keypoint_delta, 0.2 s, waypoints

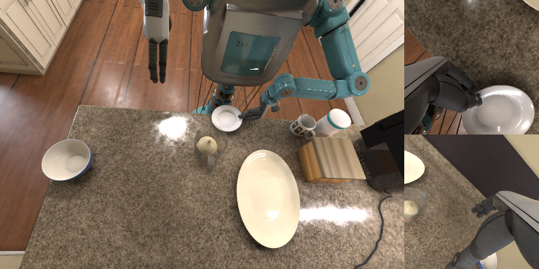R -59 336 368, 0 100 0, 0 0 -100, 96, tips 15 -12 123, 21 106 124, 4 106 125. L 265 671 433, -82 57 -5, -57 -82 -4, 0, tips 16 -42 124, 22 -54 125, 4 -54 125. Camera 708, 11 89 44, 99 -13 0

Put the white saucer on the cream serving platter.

L514500494485471496481474496t504468483i497521489m501512493
